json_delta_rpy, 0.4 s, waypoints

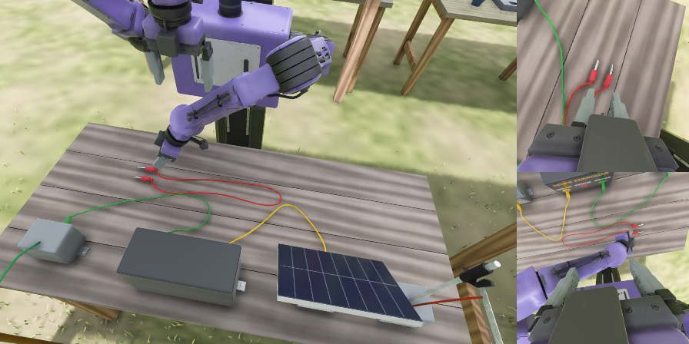R 357 -31 422, 0 0 -100, 0 -100 0, 94. L 322 -176 79, 8 -54 -84, -99 -15 0, 30. Base. Camera 823 177 772, -60 -4 -80, -16 99 6

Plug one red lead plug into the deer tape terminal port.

{"right": {"position": {"x": 0.2, "y": 0.0, "z": -0.1}}, "left": {"position": {"x": -8.7, "y": -35.4, "z": -19.4}, "rotation": {"roll": -0.1, "pitch": 0.1, "yaw": -4.9}}, "base": {"forward": 0.1, "left": 0.0, "turn_left": 0.0}}
